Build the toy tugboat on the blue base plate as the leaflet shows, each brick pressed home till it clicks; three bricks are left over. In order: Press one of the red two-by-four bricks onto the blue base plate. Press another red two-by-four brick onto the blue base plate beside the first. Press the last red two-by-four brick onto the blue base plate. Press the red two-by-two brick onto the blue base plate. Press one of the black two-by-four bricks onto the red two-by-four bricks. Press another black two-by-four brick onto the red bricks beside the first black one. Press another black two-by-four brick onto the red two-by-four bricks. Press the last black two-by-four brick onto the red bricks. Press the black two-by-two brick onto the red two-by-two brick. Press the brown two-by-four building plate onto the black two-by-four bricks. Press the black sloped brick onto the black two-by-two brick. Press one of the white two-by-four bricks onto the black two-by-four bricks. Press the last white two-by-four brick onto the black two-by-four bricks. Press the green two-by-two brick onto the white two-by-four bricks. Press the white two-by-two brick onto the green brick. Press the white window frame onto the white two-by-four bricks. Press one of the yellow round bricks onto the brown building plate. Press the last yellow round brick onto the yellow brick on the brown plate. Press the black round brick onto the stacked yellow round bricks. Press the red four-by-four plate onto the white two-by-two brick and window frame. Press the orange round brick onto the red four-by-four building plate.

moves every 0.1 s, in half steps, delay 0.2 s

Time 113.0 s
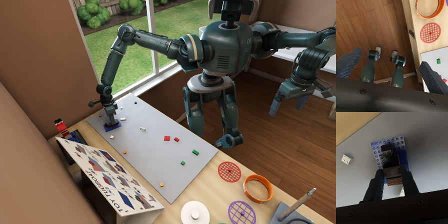C543 R411692435497599490452508588031e446586483 L608626378500600499404500472110e662580430

R498502494502500499500
R500504494506500498500
R501504496509500497500
R501504497511500496500
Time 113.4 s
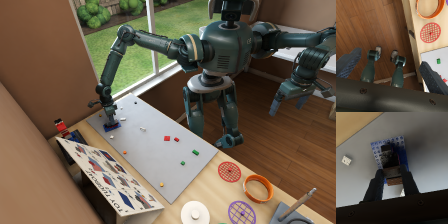C543 R410692434498600491452507588031e445586482 L608626378500600499404500472110e662580430

R502504499509500497510
R502504499506500498506
hold
hold
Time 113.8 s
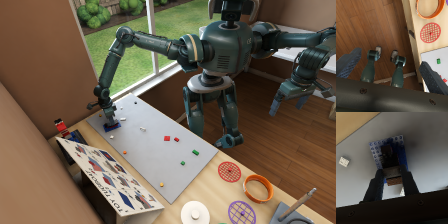C543 R410692434500600499453501588035e444586478 L608626378501600499404500472110e662580430

R498496501
R498486501
R500476500
R502480499
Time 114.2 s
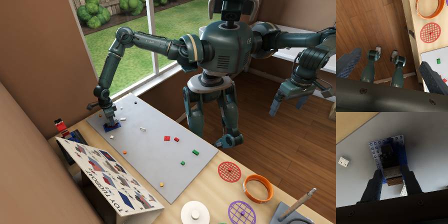C543 R410692434500600499453501588037e444586477 L608626378501600499404500472110e662580430

hold
hold
R498500501500500500479
hold
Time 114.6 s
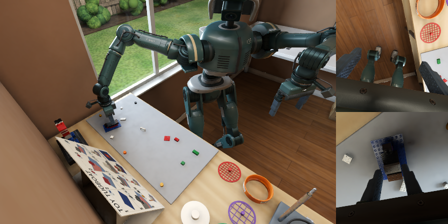C543 R410689434500600499453501588037e445585479 L608626378501600499404500472110e662580430

hold
hold
R500502500
R502508499
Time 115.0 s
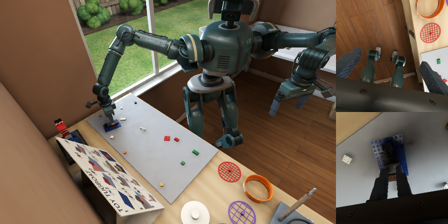C543 R410689434500600499453501588016e445585479 L608626378501600499404500472110e662580430

R503518501
R503528503502500499500
R506538504
R506540504503498497500
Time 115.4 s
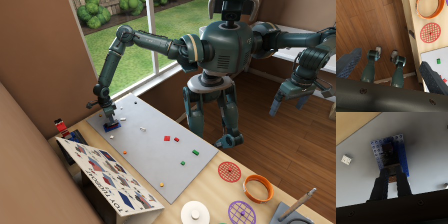C543 R410690434500600499453501588016e445585478 L609626378500600499404500472110e662580430

hold
hold
hold
R503518501501500497500
R502502499500500500500
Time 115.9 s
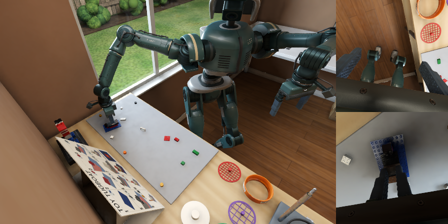C543 R410690434499600499453501588016e445586478 L609627378500600499404500472110e662580430

R502492499
R502486499502504499500
R503484503501518497500
R506488506499536498521
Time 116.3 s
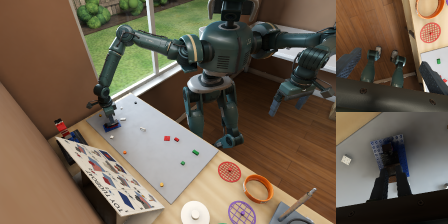C543 R410690434499600499453501588016e445585479 L608627378501600499404500472110e662580430

R509490510500552500500
R513488513500562500500
R515490514500566500500
R516494516500566500500e509478501
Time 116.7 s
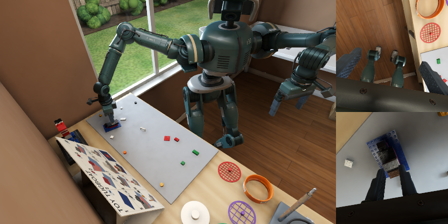C543 R412687435500600499475501597031e446581479 L608626378501600499404500472110e662580430

R518498515500568500500e508480498
R516500518500568500500e506480494
R516504518500568500500e506478487
R516506516502566499500e506482485
